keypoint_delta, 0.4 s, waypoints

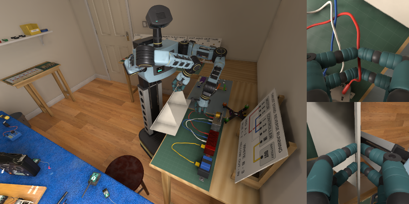R 113 549 829, -43 88 21, -79 -48 39, 0, tips 19 -6 130, 19 6 130, -19 6 130, -19 -6 130. L 269 735 773, -23 97 -1, -2 0 100, 0, tips 19 7 109, 19 -7 108, -19 -5 109, -19 5 109. Base. Camera 800, -5 62 78, 100 8 0

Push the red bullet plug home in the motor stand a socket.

R501499500499500500499500500t500528481i500458459m500459464r500540463 L510484497496500502496500502t500497498i500504497m500506496r500494496 B500500500
